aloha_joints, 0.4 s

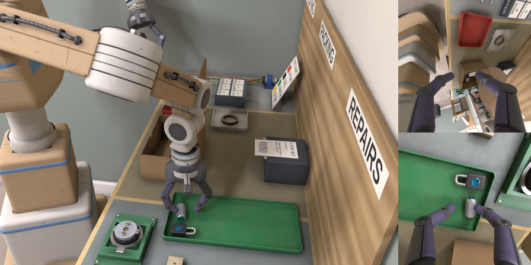R joints 87 43 -122 94 -56 -5 -27, 368 -344 834, 0 0 -100, -98 22 0, 35, tips 0 -26 146, 0 26 147. L joints 75 54 -71 117 -68 2 -48, 379 191 1010, 14 -51 -85, 92 -24 30, 40, tips 0 29 146, 0 -28 146. Torso joints 572. Base. Camera 227 -957 1463, 22 80 -55, 96 -26 1
[1.308, 0.951, -1.243, 2.045, -1.195, 0.033, -0.844, 0.32, 0.000, 0.029, 0.146, 0.000, -0.028, 0.146, 1.514, 0.750, -2.129, 1.639, -0.970, -0.090, -0.476, 0.28, 0.000, -0.026, 0.146, 0.000, 0.026, 0.147, 0.572, 0.000, 0.000, 0.000]

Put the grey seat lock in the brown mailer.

[1.308, 0.951, -1.243, 2.045, -1.195, 0.033, -0.844, 0.32, 0.000, 0.029, 0.146, 0.000, -0.028, 0.146, 1.502, 0.742, -2.129, 1.622, -0.961, -0.091, -0.482, 0.28, 0.000, -0.027, 0.146, 0.000, 0.026, 0.147, 0.572, 0.000, 0.000, 0.000]
